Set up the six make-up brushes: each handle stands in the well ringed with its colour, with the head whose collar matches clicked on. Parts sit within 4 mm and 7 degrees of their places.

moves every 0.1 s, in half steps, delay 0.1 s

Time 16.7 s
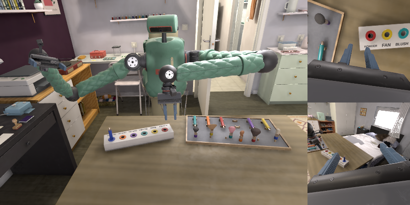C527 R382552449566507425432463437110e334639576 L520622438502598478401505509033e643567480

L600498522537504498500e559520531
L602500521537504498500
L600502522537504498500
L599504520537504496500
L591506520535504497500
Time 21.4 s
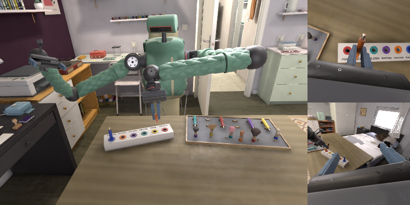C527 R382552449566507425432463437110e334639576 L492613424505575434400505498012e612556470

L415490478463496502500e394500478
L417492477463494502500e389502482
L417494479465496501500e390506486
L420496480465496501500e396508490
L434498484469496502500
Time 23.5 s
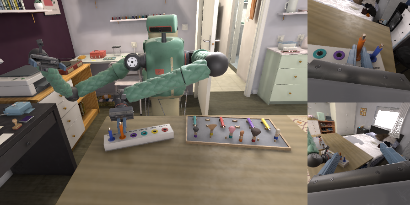C527 R382552449566507425432463437110e334638576 L457624415510536407401500490012e572563465

L503516501
L503516501
hold
L503500501
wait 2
L503496501
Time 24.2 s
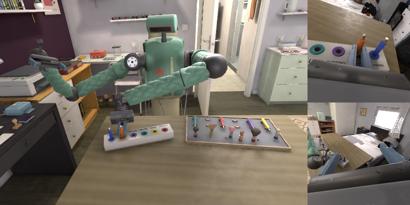C527 R382552449566507425432463437110e334638576 L457626415510536407401500490012e572565465

hold
hold
hold
L503496501500500500521
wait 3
L501494508
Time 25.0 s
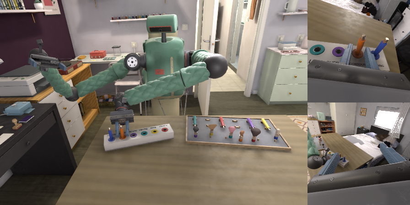C527 R382552449566507425432463437110e334638576 L458626415510536407401500490033e572565465

L499490523e488494502
L508482542503500501500e486462509
L526472559511502501500e512448511
L551470565521504499500e549462507
L580478556527504499500e585482503
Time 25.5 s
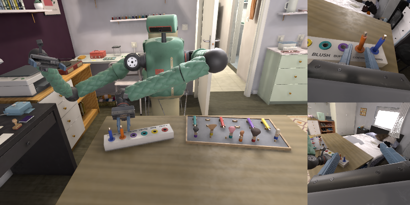C527 R382552450566507425432463437110e334638576 L463622427508543410400501491033e577554467

L599486539531504498500e607494505
L610492527533504498500e619502509
L611496518534504499500e623510514
L609498512532502500500e625532515
L614500508531502498500
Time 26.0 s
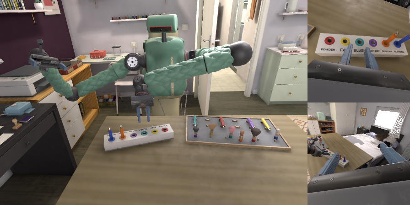C527 R382552449566507425432463437110e334639576 L488620433506565424400504496033e611554471

L613502505531504498500
L611498503531504498500
L611502503531504498500e606514541
L611500505532504500500e602510546
L613500505532504500500
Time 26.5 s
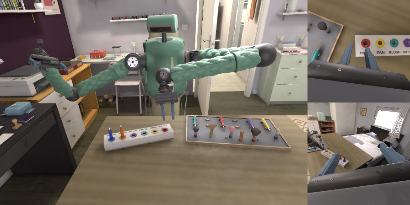C527 R382552449566507425432463437110e334639576 L518621434504584446400506501033e643558482

L613500505531504498500
L613500505531504498500
L611498505531504498500e571516548
L611498505531504498500e562512547
L611498505531504498500
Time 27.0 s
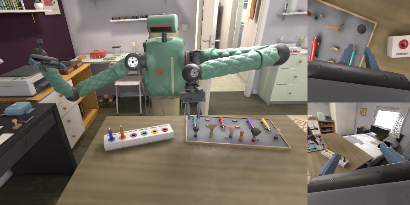C527 R382552449566507425432463437110e335639576 L548621435503596472400506507033e666563497

L613498505531504498500
L611498505531504498500
L611498505531504498500e538504538
L611500505531504498500e530498534
L611498505531504498500e527502531
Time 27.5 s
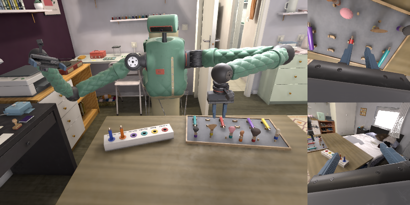C527 R382552449566507425432463437110e335639576 L579622436504600501401504512033e681566510

L611502505531504498500e526514527
L609506504529504499500e519516519
L601512505527504498500e516516516
L586516505525504498500e509516508
L565518506518502498500
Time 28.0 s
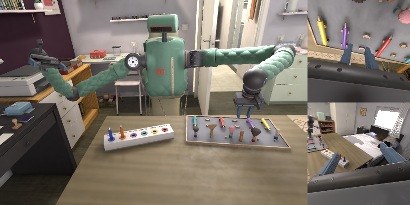C527 R382552449566507425432463437110e335639576 L609624437505595530402500517033e687569518

L537518504510502499500
L520516502506502498500
L509508501
L503502501
hold
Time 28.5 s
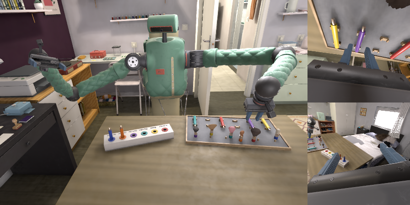C527 R382552449566507425432463437110e335639576 L614628438507593535402500518033e688571519

hold
L503508501
L502518499
L502524499
L501524502500498500500
